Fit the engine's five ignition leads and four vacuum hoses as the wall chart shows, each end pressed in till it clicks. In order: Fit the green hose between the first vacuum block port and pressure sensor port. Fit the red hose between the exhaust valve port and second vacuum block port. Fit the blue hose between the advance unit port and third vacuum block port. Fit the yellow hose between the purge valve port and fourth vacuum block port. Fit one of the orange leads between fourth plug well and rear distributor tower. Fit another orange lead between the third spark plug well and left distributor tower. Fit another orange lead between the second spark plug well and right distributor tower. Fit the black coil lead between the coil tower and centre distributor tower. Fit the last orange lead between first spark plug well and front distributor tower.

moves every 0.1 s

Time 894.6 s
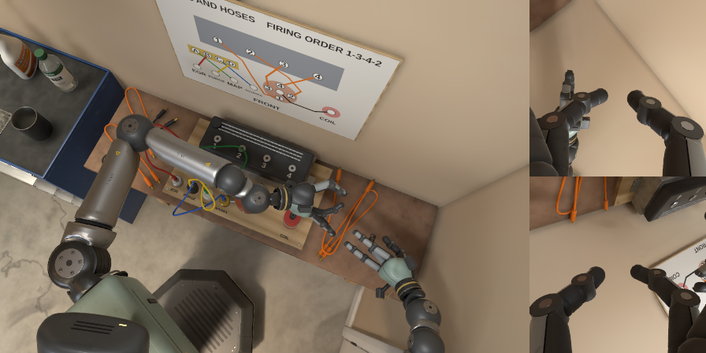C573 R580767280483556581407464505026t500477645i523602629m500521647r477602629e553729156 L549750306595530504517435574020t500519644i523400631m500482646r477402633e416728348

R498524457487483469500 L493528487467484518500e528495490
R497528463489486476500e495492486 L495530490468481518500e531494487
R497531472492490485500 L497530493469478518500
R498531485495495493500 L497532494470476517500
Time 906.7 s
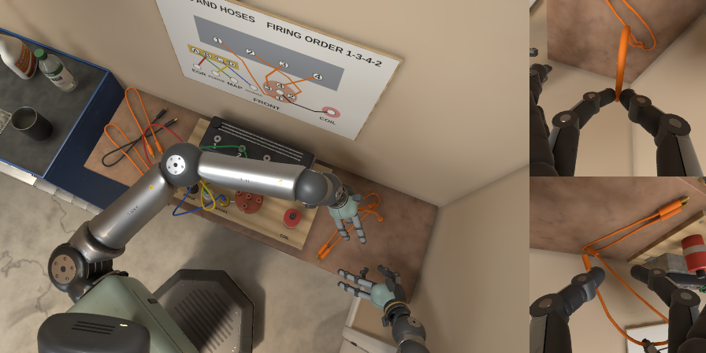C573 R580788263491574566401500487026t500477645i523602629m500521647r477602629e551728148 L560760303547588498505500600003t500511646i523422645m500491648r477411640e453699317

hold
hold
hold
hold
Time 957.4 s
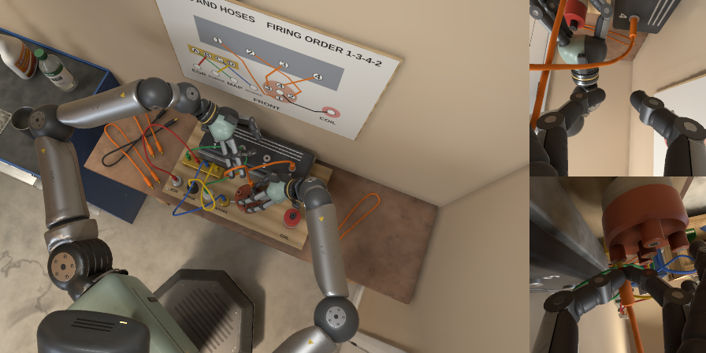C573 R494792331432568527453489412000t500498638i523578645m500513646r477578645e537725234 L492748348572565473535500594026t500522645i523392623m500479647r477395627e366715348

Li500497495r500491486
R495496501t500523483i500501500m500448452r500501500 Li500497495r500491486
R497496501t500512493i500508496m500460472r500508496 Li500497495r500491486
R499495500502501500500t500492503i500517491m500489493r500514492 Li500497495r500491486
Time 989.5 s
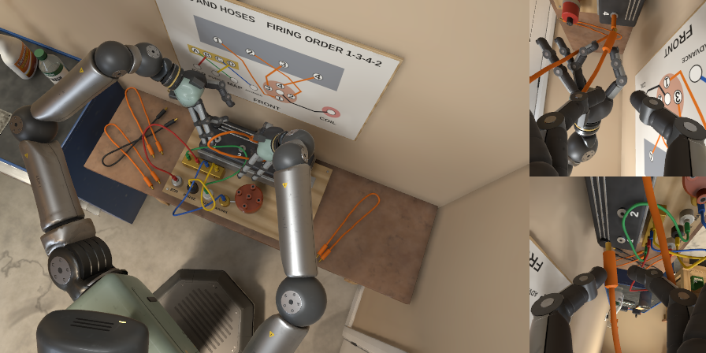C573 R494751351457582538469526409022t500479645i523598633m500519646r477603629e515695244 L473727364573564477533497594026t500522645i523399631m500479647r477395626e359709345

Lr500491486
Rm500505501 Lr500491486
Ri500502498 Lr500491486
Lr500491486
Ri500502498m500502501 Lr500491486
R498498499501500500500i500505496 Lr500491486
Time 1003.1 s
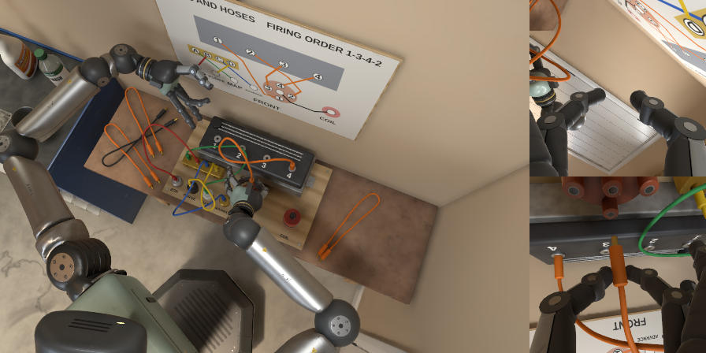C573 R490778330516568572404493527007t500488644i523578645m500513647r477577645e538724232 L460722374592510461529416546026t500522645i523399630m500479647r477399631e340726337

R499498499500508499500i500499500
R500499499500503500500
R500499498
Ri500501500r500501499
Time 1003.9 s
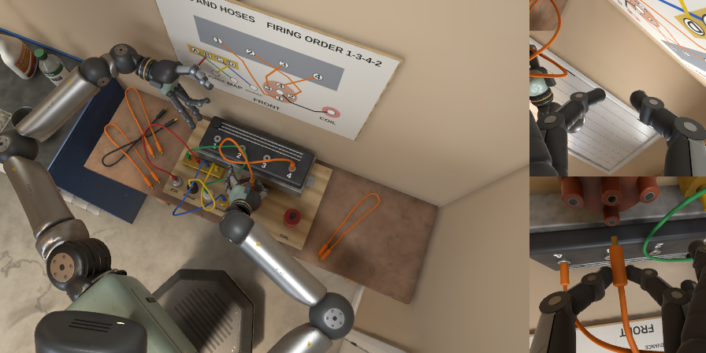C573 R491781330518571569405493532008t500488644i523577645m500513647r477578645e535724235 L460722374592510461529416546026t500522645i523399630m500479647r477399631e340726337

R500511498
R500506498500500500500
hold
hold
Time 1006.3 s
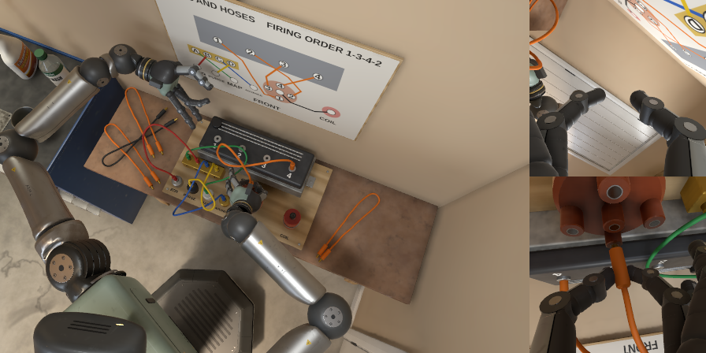C573 R491788331517572568406492532006t500491642i523577645m500514646r477578645e535729236 L460722373592510461529416546026t500522645i523399630m500479647r477399631e340726337

R499518496
hold
hold
R499516496
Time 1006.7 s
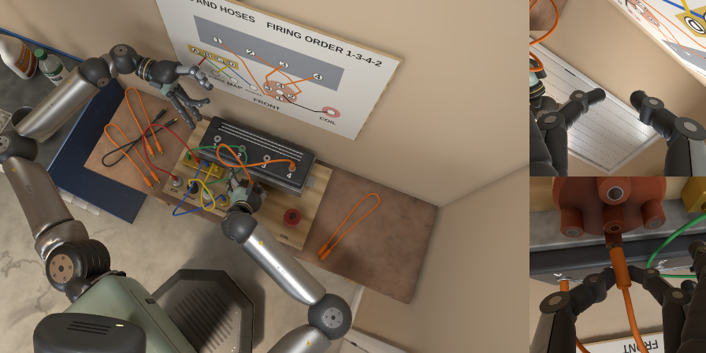C573 R491789331517571568406492532005t500491641i523577645m500514646r477578645e535730236 L460722373592510461529416546026t500522645i523399630m500479647r477399631e340726337

R499511497
R500507497
R499507497
R499507497
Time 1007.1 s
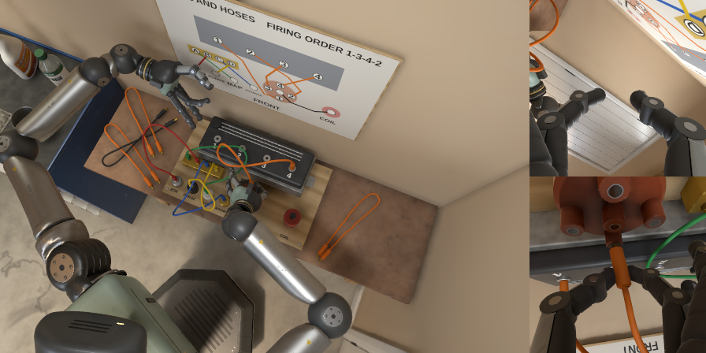C573 R491788331517572567406492532005t500491641i523577645m500514646r477578645e535729236 L460722374592510461529416546026t500522645i523399630m500479647r477399631e340726337

hold
hold
R499505498
R500504498
R500509498
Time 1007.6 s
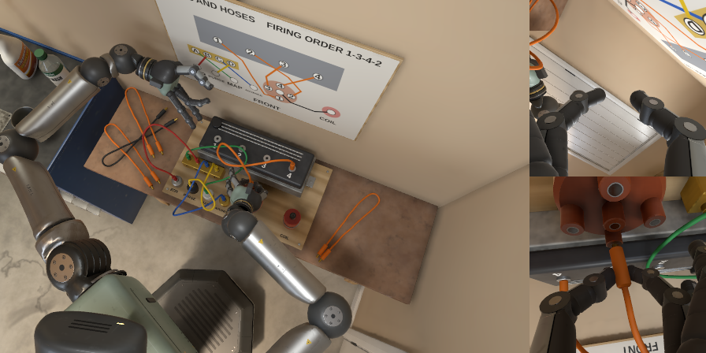C573 R491788331517573567406493532005t500491641i523577645m500514646r477578645e535729236 L460722374592510461529416546026t500522645i523399630m500479647r477399631e340726337

R499515497
R499520496
R499524495
R498523495
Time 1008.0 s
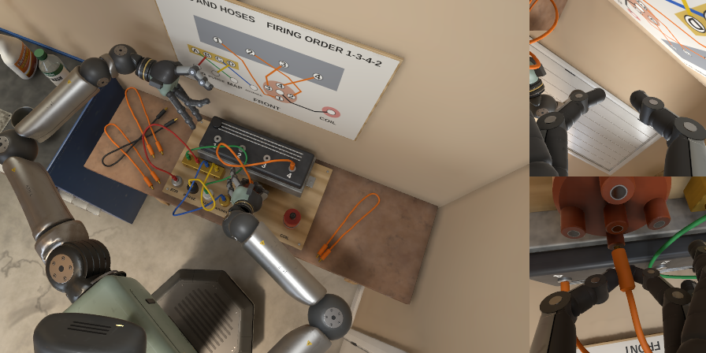C573 R491789331518571568406492533002t500495638i523577645m500515647r477578645e535731235 L460722373592510461529416546026t500522645i523399630m500479647r477399631e340726337

Rt500530479
hold
Rt500525483m500455456
hold
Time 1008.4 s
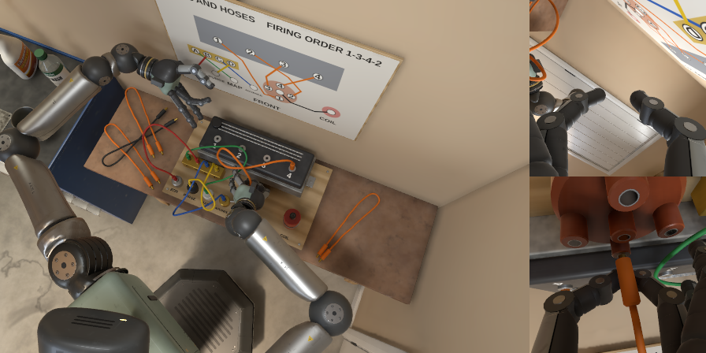C573 R493793333518572567406492533000t500499637i523577645m500505644r477578645e535732236 L461723374592510461529416547026t500522645i523399630m500479647r477399631e340726337

Rt500485508i500525484m500504503r500525484
Rm500500502
Rm500498501
Rt500506498i500506495m500479489r500506496
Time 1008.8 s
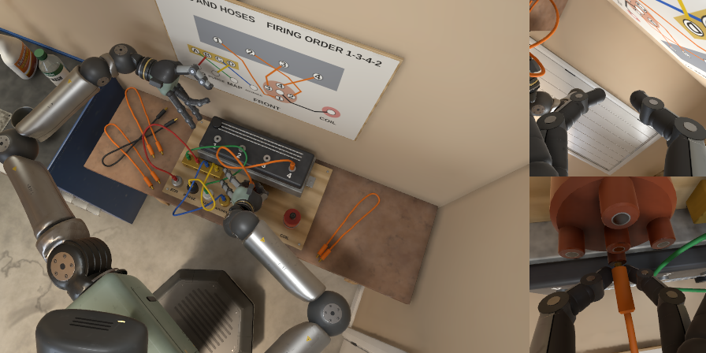C573 R491794332517573566406493532007t500486644i523601631m500511648r477601630e535732236 L460722374592510461529416546026t500522645i523399630m500479647r477399631e339726337

Rt500526485i500496503m500458467r500496503
Rt500540471i500494505m500446443r500494505
R499500494i500494505r500492506
R498492493i500494505m500447445r500495503e499493501
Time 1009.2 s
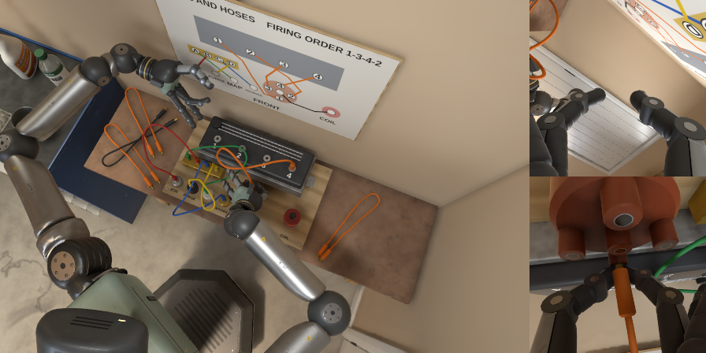C573 R492795332517573566406493533000t500492641i523595635m500507646r477592638e535733236 L461723374592510461529416547026t500522645i523399630m500479647r477399631e339726337

R496485492t500533475i500493505r500497502e499488502
R495485492t500532476i500493504m500449447r500499500
Ri500495503m500452449
Ri500494503
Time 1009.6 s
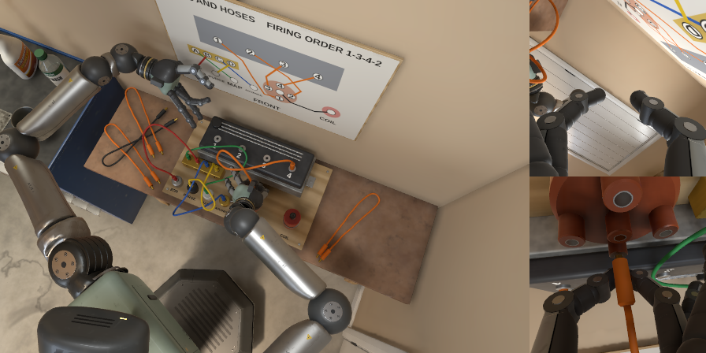C573 R492792333518573566406493533000t500496640i523588640m500503646r477585643e534730236 L461722374592510461529416547026t500522645i523399630m500479647r477399631e339726337

Rt500495503i500514490m500494498r500517487
Rt500511495i500511492m500471481r500515489
Rt500522486i500506496m500457463r500508494
Rt500511494i500499500m500478485r500503498
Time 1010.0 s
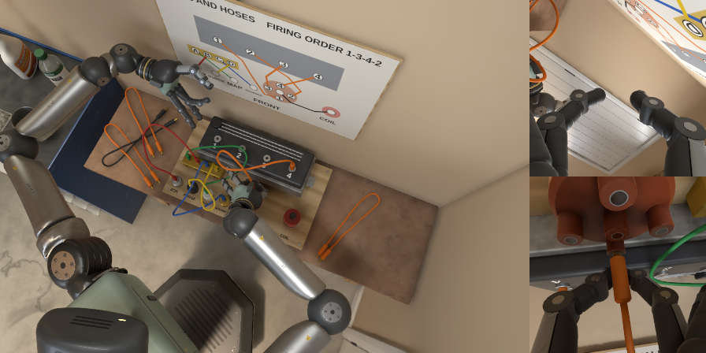C573 R491792333517573566406493533000t500493642i523596634m500503646r477594636e534730236 L460722374592510461529416547026t500522645i523399630m500479647r477399631e339726337

Rt500499500i500496503m500504500r500497502
R497495491t500495501i500501499m500508500r500503498
Rt500492501i500503498m500508500r500504497
Rm500505499
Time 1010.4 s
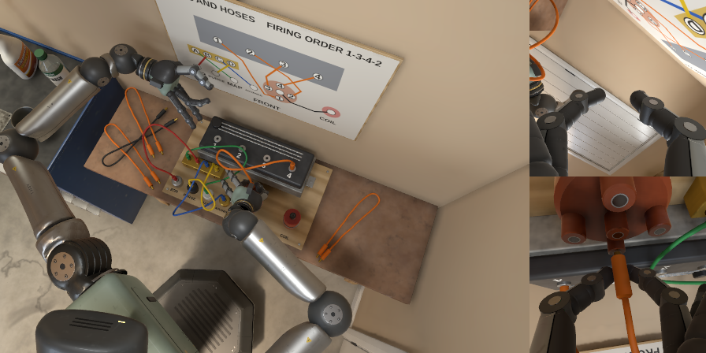C573 R491791331517573566406493532009t500487644i523596634m500514648r477595636e535729236 L460722373592510461529416546026t500522645i523399630m500479647r477399631e339726337

R498499496t500494500m500502498r500504497
Rt500490501i500503497m500504498r500505496
Rt500490501i500504497m500506498r500505496
Rt500493501i500504497m500506499
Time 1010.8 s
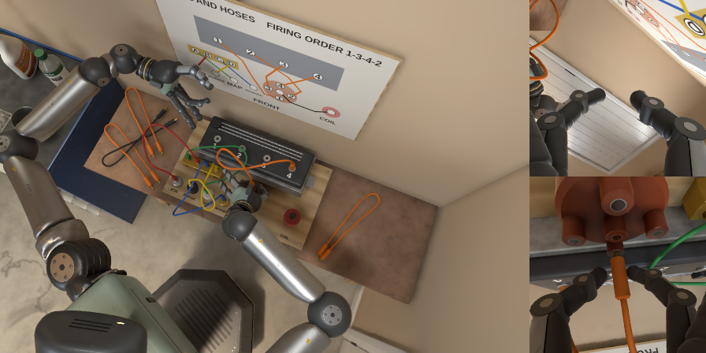C573 R491791331517573566405493532022t500478644i523601631m500518646r477600632e534729236 L460722374592510461529416546026t500522645i523399630m500479647r477399631e340726337

Rt500497501i500503498m500503501r500503497
Rt500500501i500501499
R500498499t500502501m500499501r500503497
R498496496500497497500t500502500
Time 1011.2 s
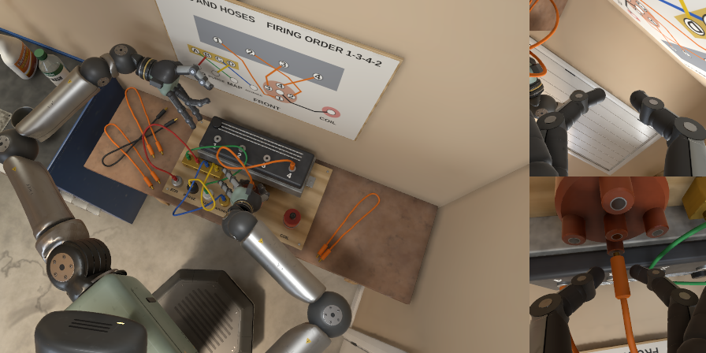C573 R491790331517573566405493531025t500477645i523601631m500520647r477599632e535729236 L460722374592510461529416546026t500522645i523399630m500479647r477399631e340726337

R496494492501494493500t500502500i500502498
R495490490502494493500
R494485490
R495482492r500504496
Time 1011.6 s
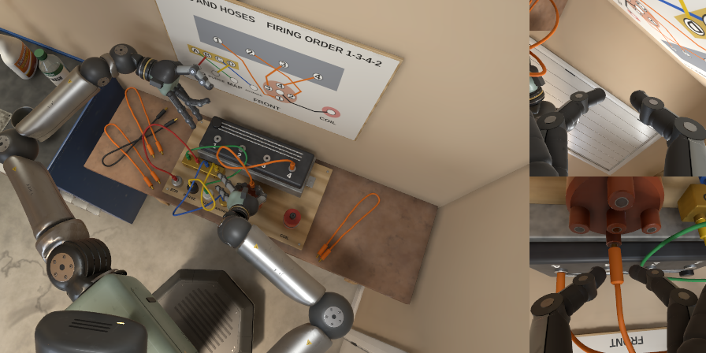C573 R488786327518571568403500525023t500479645i523601631m500519647r477600632e535726236 L460722374592510461529416546026t500522645i523399630m500479647r477399631e340726337

R497483494e498485501
R498485497e498479499
R499488498e498481499
R500493498e498489500
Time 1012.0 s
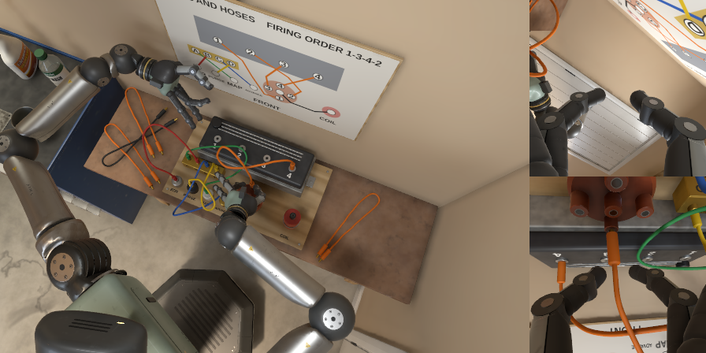C573 R488780327518571568403500525023t500479645i523601631m500519647r477600631e534719236 L460722374592510461529416546026t500522645i523399630m500479647r477399631e340726337

R500496498
hold
hold
R500500499
R502501502
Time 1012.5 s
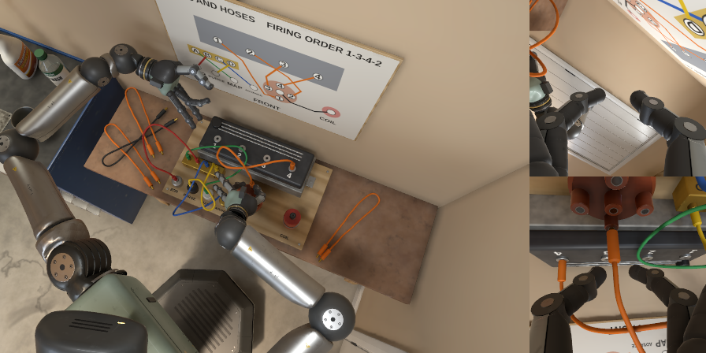C573 R488780327518571568403500525023t500479645i523601631m500519647r477600631e534717236 L460722374592510461529416546026t500522645i523399630m500479647r477399631e340726337

R504503505
R504503506
R503503505
hold
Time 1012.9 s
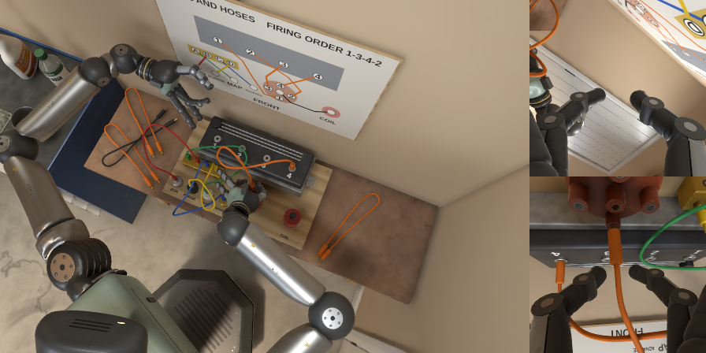C573 R489781329518571568403500525023t500479645i523601631m500519647r477600631e534719236 L460722374592510461529416546026t500522645i523399630m500479647r477399631e340726337

hold
hold
hold
Rt500502500i500502498m500498500r500503498
Rt500506500m500495500
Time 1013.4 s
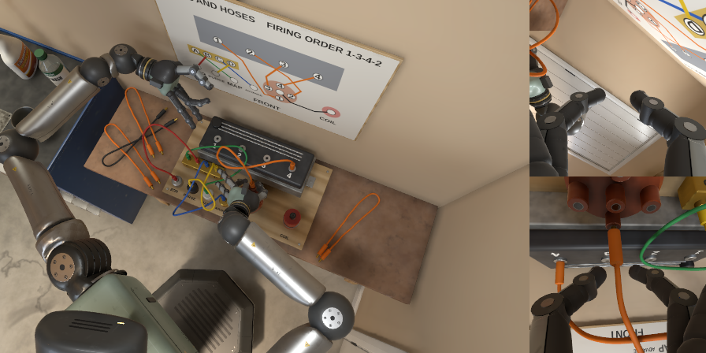C573 R489782330518571568403500525023t500479645i523601631m500519647r477600631e534719236 L460722374592510461529416546026t500522645i523399630m500479647r477399631e340726337

Rm500495500
Rt500506500m500494500
Rt500506500m500494500
Rt500506500m500494500
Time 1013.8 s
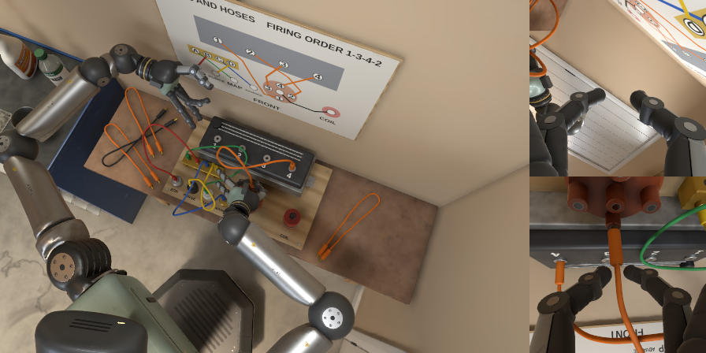C573 R489782330518571568403500525010t500485645i523600631m500513647r477602629e534719236 L460722374592510461529416546026t500522645i523399630m500479647r477399631e340726337

Rt500506500m500494500
Rt500506500m500494500
Rt500506499m500494499
Rt500507499m500492499
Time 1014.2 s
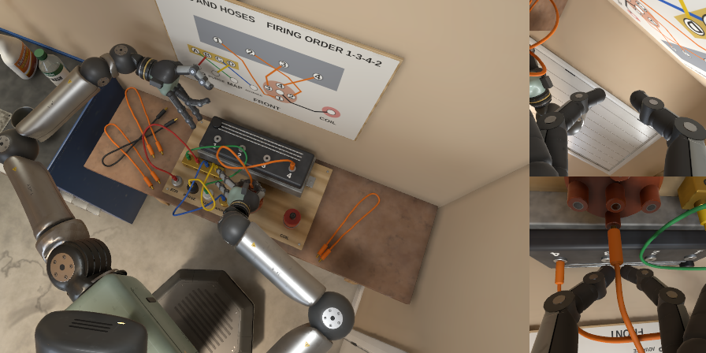C573 R489781329518571568403500525004t500488647i523600631m500510648r477602629e534719236 L460722374592510461529416546026t500522645i523399630m500479647r477399631e340726337

Rt500519491i500501499m500473486r500497502
Rt500533478i500498501m500454464r500494505
Rt500544464i500495504m500444440r500494505
Ri500494505m500444441r500494505
Rt500543466i500495504m500444442r500494505
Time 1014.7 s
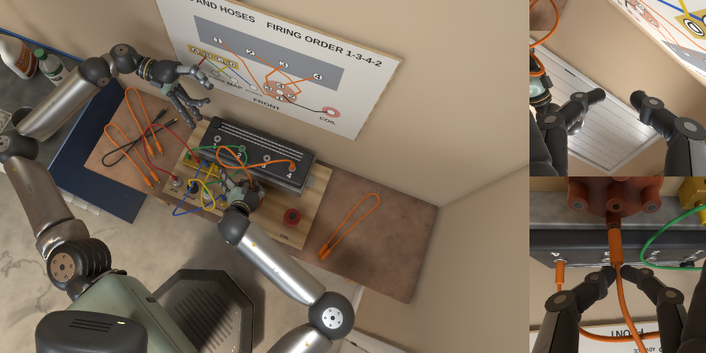C573 R489782330518571568403500525002t500490646i523593637m500510647r477596635e534719236 L460722374592510461529416546026t500522645i523399630m500479647r477399631e340726337

Ri500497502r500493505
R499500499i500497502r500493504
Rr500493504
Ri500497502r500493504
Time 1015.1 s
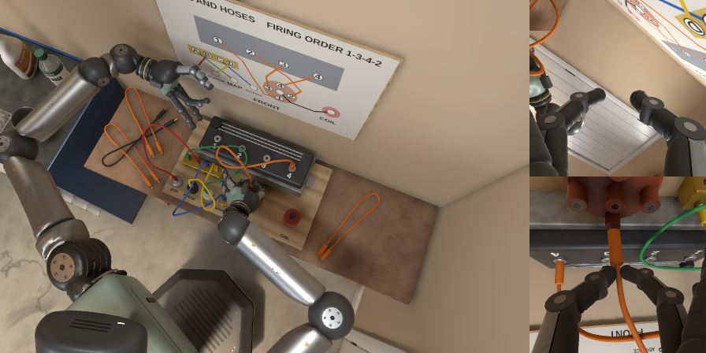C573 R489782330518571568403500525002t500490646i523590639m500509647r477588640e534719236 L460722374592510461529416546026t500522645i523399630m500479647r477399631e340726337

Rr500493504
Rr500493504
R500500499r500493503
R501501500
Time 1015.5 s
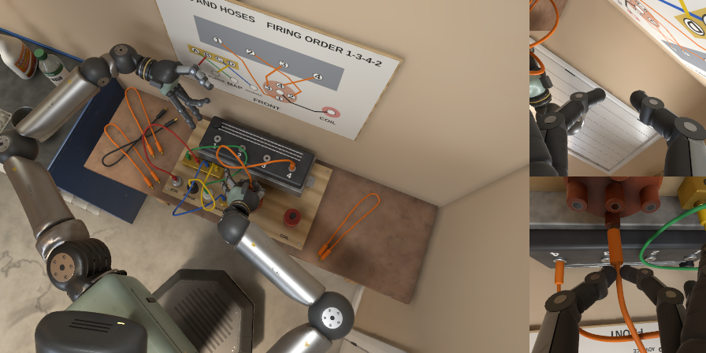C573 R489782330518571568403500525002t500490646i523587641m500509647r477579644e534719236 L460722374592510461529416546026t500522645i523399630m500479647r477399631e340726337

R502504501
R502509500
R502513498
R501517497t500541468m500445445
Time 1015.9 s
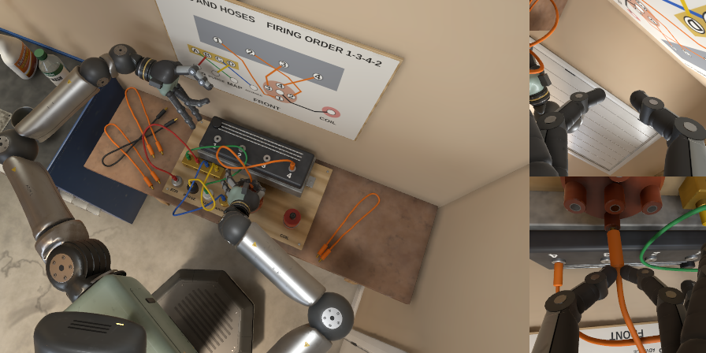C573 R489783330518570569403500525002t500491645i523587641m500510647r477578645e534720236 L460722373592510461529416546026t500522645i523399630m500479647r477399631e340726337

R501519497t500539471m500447451r500501500
Rt500535475i500501499m500449458r500502500
R502517498t500532479i500502499m500452464r500503499
R502517498t500529482m500456469r500504498
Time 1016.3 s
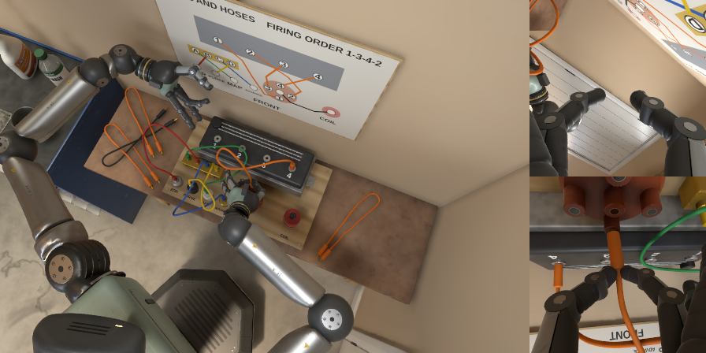C573 R489784330518569570403499525002t500490645i523589640m500510647r477580644e534722236 L460722373592510461529416546026t500522645i523399630m500479647r477399631e340726337

Rt500526485m500460475r500505497
Rt500523488i500504497m500465480r500506497
Rt500520491i500505496m500471485r500506497
Rt500516493i500506496m500477489r500506497
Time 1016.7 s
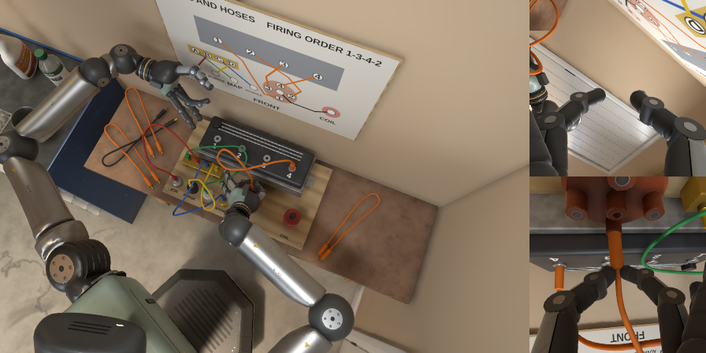C573 R490784330518569570403500525003t500489645i523592638m500510647r477587641e534722236 L460722373592510461529416546026t500522645i523399630m500479647r477399631e340726337

R500509499t500512495i500503498m500483493r500505497
R500503500t500509497m500487496r500506496
R501501500i500502498r500506496
R500502499i500504497r500505496
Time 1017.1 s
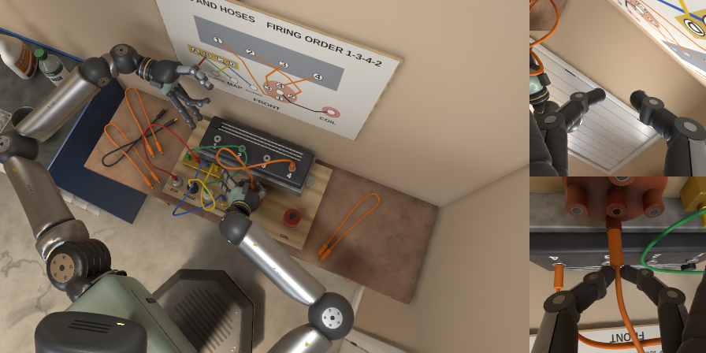C573 R490784330518570569403500525003t500489646i523595636m500510647r477593637e534721236 L460722374592510461529416546026t500522645i523399630m500479647r477399631e340726337

Rt500511496m500486495
Rm500484494
Rt500512495m500483493
R501502499t500510496m500486494r500501499
R501501499t500503497i500503497m500495497r500504497
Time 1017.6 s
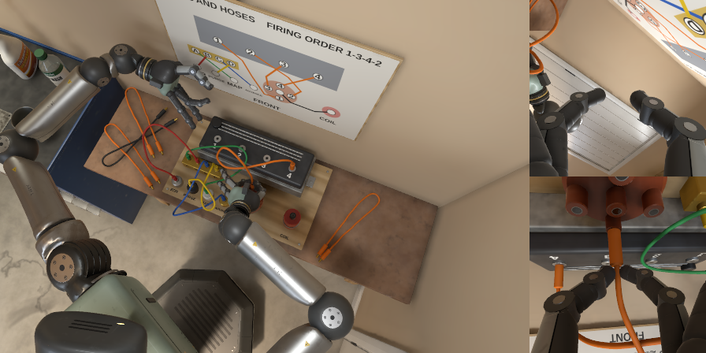C573 R490783330518570569403500525003t500488646i523598633m500509647r477595635e534721236 L460722374592510461529416546026t500522645i523399630m500479647r477399631e340726337

R501499500t500497499i500504496m500503499r500506495
R501496503t500494499m500506499
R502493506i500503498m500507500r500505496
R502491508t500495500r500503498
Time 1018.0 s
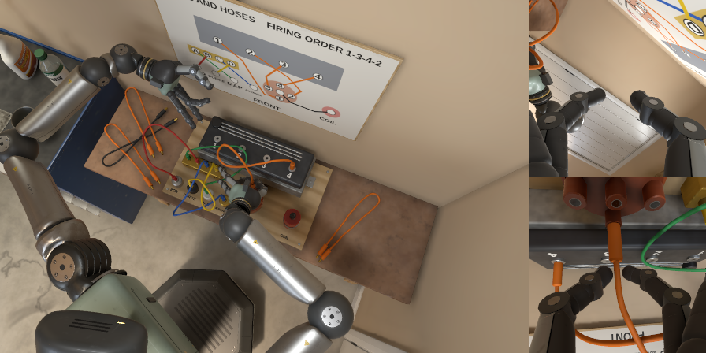C573 R490782332518571568403500525011t500485645i523598633m500514646r477601630e534720236 L460722374592510461529416546026t500522645i523399630m500479647r477399631e340726337

R502493506t500498500i500504496m500502500
R501496502i500503497
hold
hold
